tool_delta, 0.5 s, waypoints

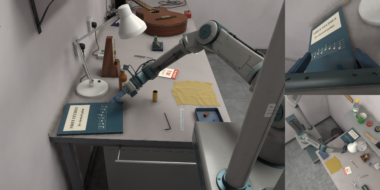R -133 704 921, -78 51 -37, -3 55 83, 110. Camera 756, 0 59 81, 100 -1 0

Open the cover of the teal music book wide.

R500494500
